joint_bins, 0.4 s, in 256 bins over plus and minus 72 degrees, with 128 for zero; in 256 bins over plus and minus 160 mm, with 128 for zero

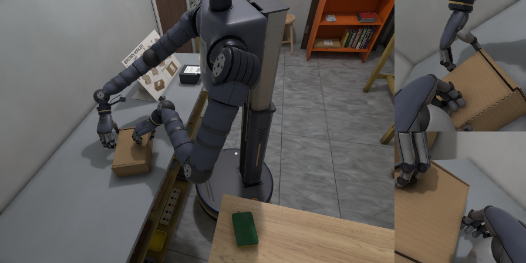R joints 54 17 -64 50 100 -60 -69, 592 -39 821, -7 15 -99, 14 98 14, 73, tips 17 3 124, 21 91 126, 4 90 125, -13 91 122, -28 92 108. L joints 29 24 -74 115 -10 -84 72, 438 15 844, 18 -1 -98, -98 7 -18, 32, tips 15 -25 124, 21 -71 125, 4 -73 125, -13 -70 121, -28 -72 109. Torso joints 753. Base. Camera 229 726 1583, -4 -68 -73, -98 18 -12

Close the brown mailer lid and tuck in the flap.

128 128 128 127 128 128 128 192 127 128 128 128 128 128 128 128 128 128 128 128 128 128 128 128 128 128 128 128 128 128 128 128 128 128 128 125 129 129 124 128 128 127 128 128 127 128 128 128 128 128
